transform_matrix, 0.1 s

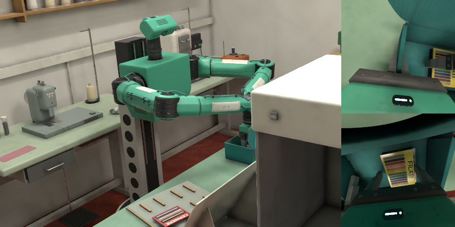R 643 -50 833, 0 -1 -100, -3 -100 1, 94. L 646 90 831, 61 -2 -79, -2 -100 1, 9. Base. Camera 1647 -1607 1650, -65 69 -32, 74 66 -8
right matrix: 0.999 -0.033 0.001 0.643 -0.033 -0.999 -0.005 -0.050 0.001 0.005 -1.000 0.833; gripper: 0.094
left matrix: 0.793 -0.017 0.609 0.646 -0.010 -1.000 -0.016 0.090 0.610 0.007 -0.793 0.831; gripper: 0.009
base: 0.000 0.000 0.000

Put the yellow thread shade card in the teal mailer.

right matrix: 1.000 -0.002 0.000 0.644 -0.002 -1.000 0.004 -0.052 0.000 -0.004 -1.000 0.865
left matrix: 0.766 -0.015 0.642 0.647 -0.005 -1.000 -0.017 0.091 0.642 0.009 -0.766 0.823; gripper: 0.000
